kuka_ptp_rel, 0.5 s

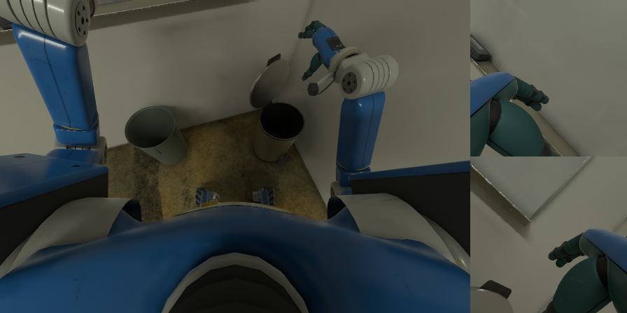R joints 11 22 4 133 23 -67 7, 571 -218 728, 60 12 -79, 77 16 61, 96, tips 15 -12 123, 21 106 124, 4 106 125. L joints 34 36 -1 137 9 -95 120, 583 237 914, 86 -46 -20, -45 -89 10, 96, tips 15 12 123, 21 -106 124, 4 -106 125. Torso joints 291. Base. Head -1 68. Camera 110 -1 1057, 38 -1 -93, -1 -100 0

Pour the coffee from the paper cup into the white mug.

R: PTP_REL {A1 0.37, A2 0.76, A3 0.46, A4 0.86, A5 0.96, A6 -2.25, A7 0.27}
SET_head({pan 0.96, tilt -0.48})
